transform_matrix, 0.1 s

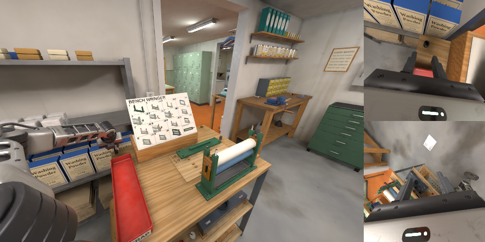R 338 -340 329, 48 0 -88, -77 -48 -42, 61. L 331 735 101, 20 53 -82, 93 -37 -1, 38. Base. Head 37 25. Camera 113 56 537, 72 55 -42, 61 -79 0
right matrix: 0.419 -0.770 0.481 0.338 -0.878 -0.478 -0.001 -0.340 0.230 -0.422 -0.877 0.329; gripper: 0.061
left matrix: 0.310 0.929 0.203 0.331 0.761 -0.370 0.532 0.735 0.570 -0.010 -0.822 0.101; gripper: 0.038
base: 0.000 0.000 0.000
head: 0.654 0.431

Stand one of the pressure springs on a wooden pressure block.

right matrix: 0.419 -0.771 0.480 0.338 -0.879 -0.478 -0.001 -0.340 0.230 -0.422 -0.877 0.329
left matrix: 0.311 0.927 0.211 0.337 0.759 -0.376 0.532 0.757 0.573 -0.006 -0.820 0.078
head: 0.652 0.431
